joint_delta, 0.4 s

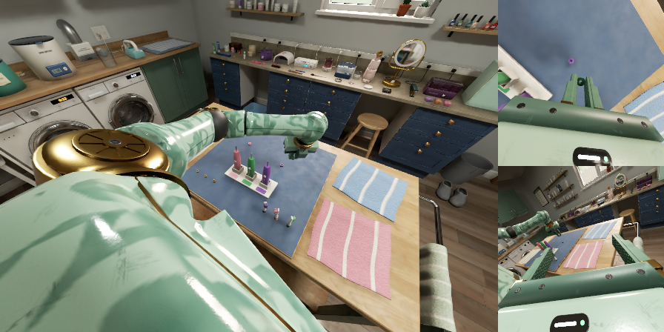R joints -35 26 40 126 -76 69 -81, 311 -328 247, 70 71 -4, 69 -69 -22, 110. L joints 63 41 -69 88 82 -110 -50, 540 309 115, 22 27 -94, 78 -63 0, 15. Torso joints 426. Base. Camera 89 60 601, 43 50 -75, 76 -65 0

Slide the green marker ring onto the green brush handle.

R500499499499499500499500 L514671523740616444486485 T501 B500500500
